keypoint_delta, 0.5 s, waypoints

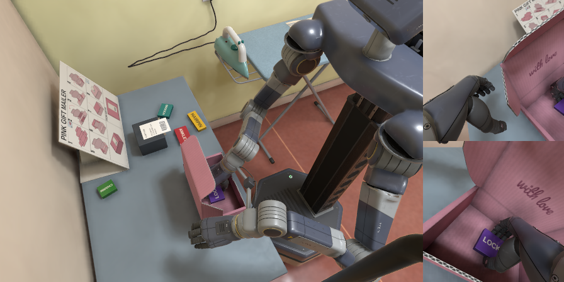R -18 934 436, 0 100 0, -94 0 -34, 50, tips 15 14 124, 21 79 126, 4 79 125, -13 79 122, -28 76 109. L -32 811 256, -20 97 15, 98 18 13, 75, tips 14 -2 125, 21 -92 125, 4 -92 125, -13 -92 122, -27 -90 109. Base. Camera 954, -3 81 58, 100 3 0

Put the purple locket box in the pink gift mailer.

R500503501508500502489500495t500494500i500505500m500505500r500506500l500506500 L500500500504501500495500499t500500500i500500500m500500500r500500500l499497499 B499500500
